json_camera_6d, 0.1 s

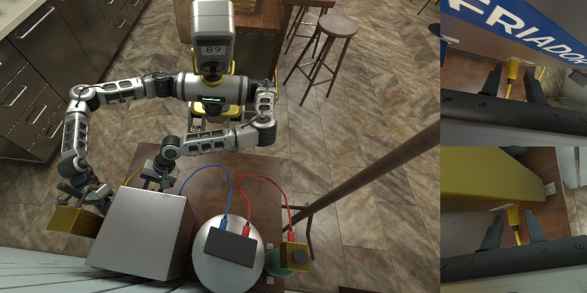R -375 240 702, 37 85 38, -87 17 47, 37. L -243 163 711, -46 76 46, -89 -36 -29, 37. Base. Camera 838, 1 -51 -86
{"right": {"position": [-0.375, 0.240, 0.702], "rotation": [-0.334, 0.500, -0.799, -0.867, 0.170, 0.469], "gripper": 0.037}, "left": {"position": [-0.243, 0.163, 0.711], "rotation": [0.059, 0.538, -0.841, -0.888, -0.356, -0.290], "gripper": 0.037}, "base": [0.000, 0.000, 0.000]}

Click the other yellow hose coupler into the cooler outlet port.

{"right": {"position": [-0.376, 0.233, 0.703], "rotation": [-0.333, 0.503, -0.798, -0.867, 0.170, 0.468], "gripper": 0.037}, "left": {"position": [-0.239, 0.156, 0.709], "rotation": [0.058, 0.540, -0.840, -0.889, -0.355, -0.290], "gripper": 0.037}, "base": [0.000, 0.000, 0.000]}
